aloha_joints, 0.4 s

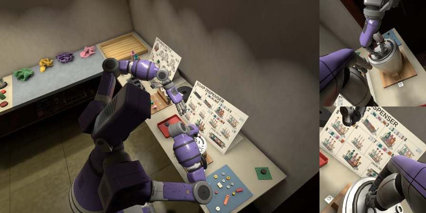R joints 84 28 -58 123 38 -102 61, 474 -27 182, -1 0 -100, 98 18 -1, 1, tips 15 36 125, 16 59 126, 7 45 63, -10 43 56. L joints -27 130 51 101 141 -52 -53, 486 149 264, 0 0 -100, -17 98 0, 96, tips 15 12 123, 21 -106 124, 4 -106 125, -13 -107 122. Torso joints 435. Base. Camera 111 -538 1151, 25 63 -74, 87 -48 -11
[-0.471, 2.272, 0.891, 1.755, 2.454, -0.904, -0.918, 1.00, 0.015, 0.012, 0.123, 0.021, -0.106, 0.124, 0.004, -0.106, 0.125, -0.013, -0.107, 0.122, 1.471, 0.484, -1.018, 2.145, 0.659, -1.781, 1.058, 0.01, 0.015, 0.036, 0.125, 0.016, 0.059, 0.126, 0.007, 0.045, 0.063, -0.010, 0.043, 0.056, 0.435, 0.000, 0.000, 0.000]

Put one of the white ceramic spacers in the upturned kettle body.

[-0.471, 2.272, 0.891, 1.754, 2.454, -0.904, -0.918, 1.00, 0.015, 0.012, 0.123, 0.021, -0.106, 0.124, 0.004, -0.106, 0.125, -0.013, -0.107, 0.122, 1.464, 0.486, -1.023, 2.144, 0.651, -1.774, 1.058, 0.00, 0.017, 0.044, 0.123, 0.017, 0.051, 0.124, 0.007, 0.045, 0.063, -0.010, 0.042, 0.056, 0.435, 0.000, 0.000, 0.000]
